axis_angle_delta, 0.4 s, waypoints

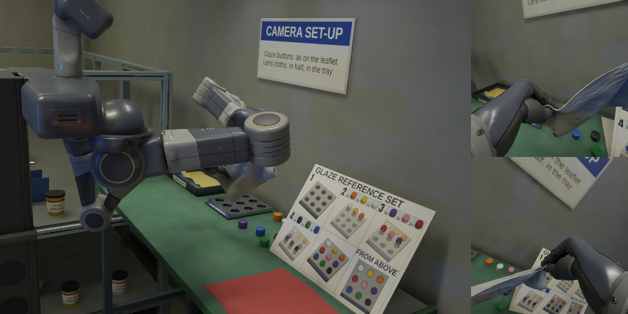R 557 -38 341, 41 2 -91, 90 -12 41, 0, tips 14 46 124, 25 49 125, 6 52 127, -10 43 56, -22 42 51. L 522 106 210, 64 -31 -70, -68 -64 -35, 0, tips 15 -42 125, 25 -49 125, 6 -50 125, -10 -43 56, -22 -42 51. Base. Camera -177 -1061 627, 51 82 -26, 85 -52 6

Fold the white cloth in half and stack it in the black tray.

right position: -1.3 -2.8 -3.7; rotation: 0.06 0.85 0.52 3.6; thumb: 0.7 4.2 -2.7; index: -0.9 -2.2 -1.2; middle: -0.2 -2.3 -1.6; ring: 0.0 0.0 0.0; little: 0.1 -0.1 0.1
left position: -0.4 -0.1 -0.7; rotation: 0.64 0.42 -0.64 14.0; thumb: 0.7 -4.6 -2.9; index: -1.0 2.3 -1.2; middle: -0.3 2.0 -1.3; ring: 0.0 0.0 0.0; little: 0.1 0.1 0.0
base: 0.0 0.0 0.0
